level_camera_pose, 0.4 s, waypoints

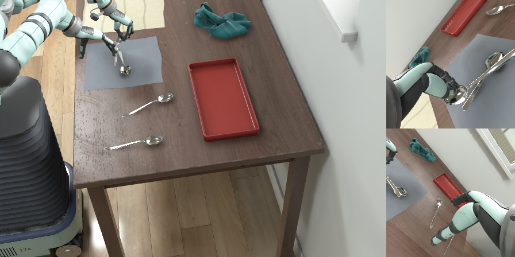R -341 964 1252, 0 100 0, 98 0 17, 81, tips 13 -10 103, 18 89 104, 3 90 105. L -310 1117 1541, -14 99 -3, -99 -14 -5, 0, tips 12 -35 103, 18 -42 105, 3 -46 105. Base. Camera 1192, -3 72 69, 100 5 0
R415741563500600500598500517081t500500500i500500500m500500500 L422779635486599497401486495000t500500500i500500500m500500500 B500500500

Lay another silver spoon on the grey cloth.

L415785636480598493404479484000t504482492i498515492m500506497
